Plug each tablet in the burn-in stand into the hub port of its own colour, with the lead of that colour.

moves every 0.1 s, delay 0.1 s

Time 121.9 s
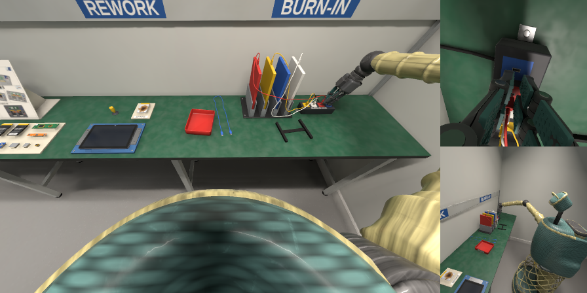C554 R653635430472596506491504400012e656542312

R499501500
R498502500
R499503499
R499504499
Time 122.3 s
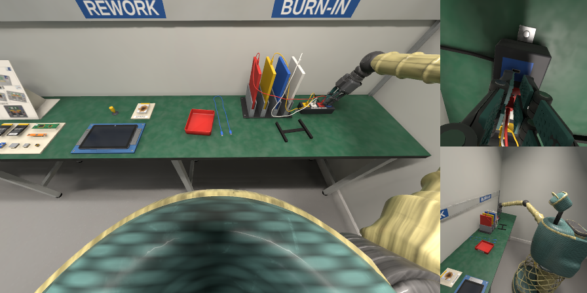C554 R653636430472596506491504400012e656543312

R499505500
R499507500
R499508500
R499509500
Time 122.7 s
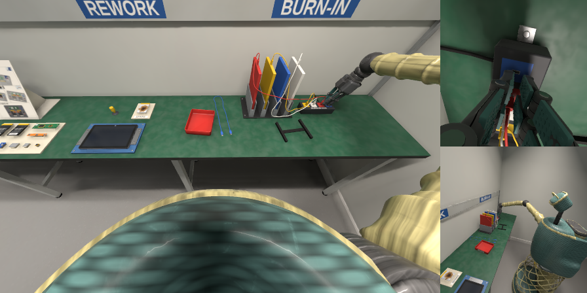C554 R653636430472596507491504400012e657543313

R499510500
R499512500
R499513500
R500501501500500500500
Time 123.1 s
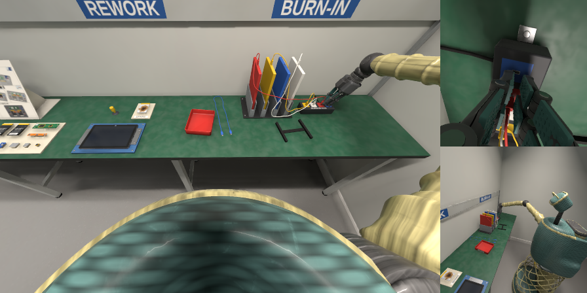C554 R653636430471595507492505400012e657544313

R499501500499500499500
hold
hold
R499501501
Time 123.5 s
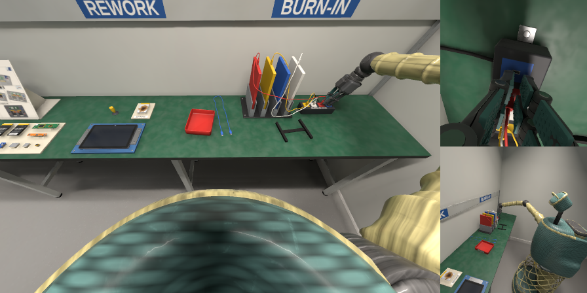C554 R653636430472596506492504400012e656543313

hold
R499501500500501499500
R499500500
R499498500
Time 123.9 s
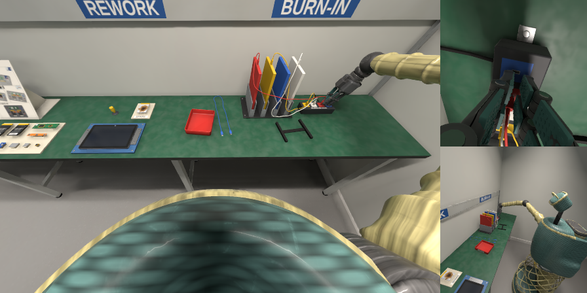C554 R653636430472596506491504400012e656543313

hold
R499498500
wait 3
R499499500500500500507
hold
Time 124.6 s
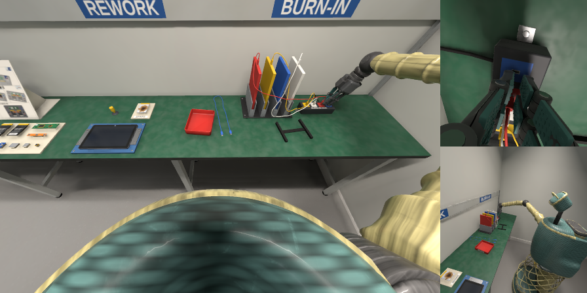C554 R653636430472596506491504400012e656542312

hold
R499498500500498496500
R499498501499496493500
R498497501498495492500
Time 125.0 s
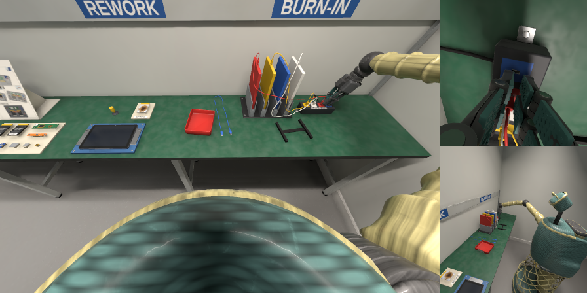C554 R653636430476597505493504400012e654541314

R499498501498495491500
R499498500498495491500
R499498500499496492500
R500498500499497495500
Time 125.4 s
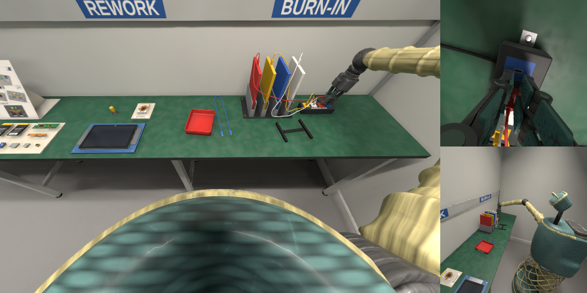C554 R652635430488599501501501400012e651536317

hold
hold
hold
R500499499500500500490
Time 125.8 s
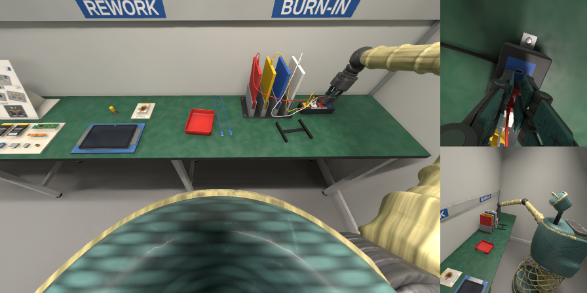C554 R652635430491600500503501400012e650536317

hold
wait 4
R500500499
R501500499
R501502499
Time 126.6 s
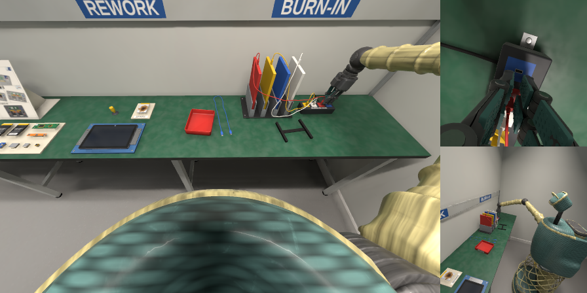C554 R652635430491600501503501400011e650536317

R501503499
R501504499
R501506499
R501507499
R501509499
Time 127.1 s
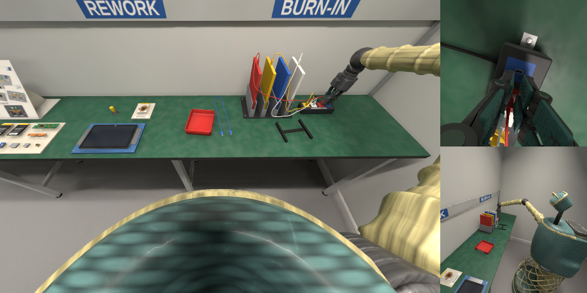C554 R653635431490599501503501400011e650536317

R501510500
R501510500
R501511500
R501510499
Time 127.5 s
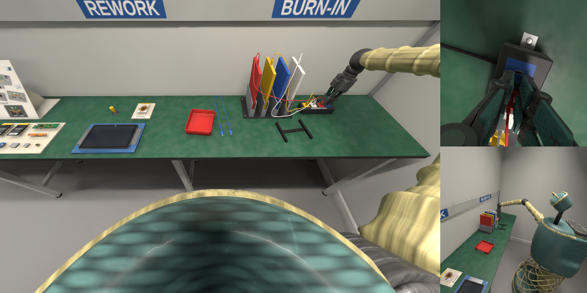C554 R653636431490599501503501400011e650537318

hold
R501508499
hold
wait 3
R500503499
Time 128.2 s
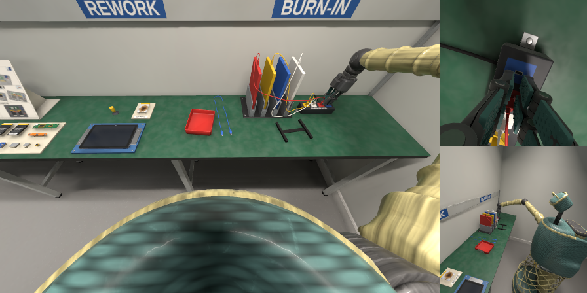C554 R653636431490599501503501400011e650537318

R500499499
R500498499
hold
hold
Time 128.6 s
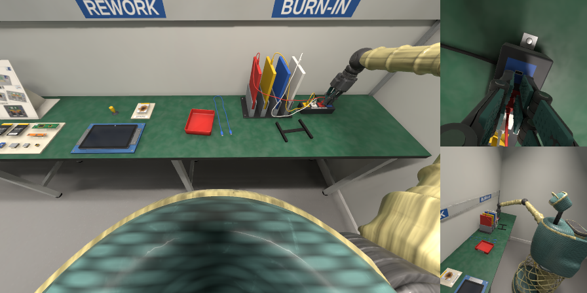C554 R652636430491600500503501400011e650536317

R499499499500500500500
hold
hold
hold
R499499500
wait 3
R499499499500500500520
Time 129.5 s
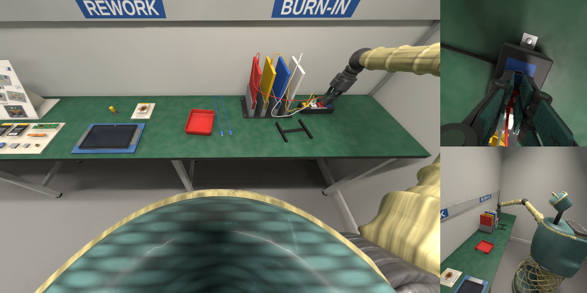C554 R652636430491600500503501400011e650536318

hold
hold
hold
R500496500
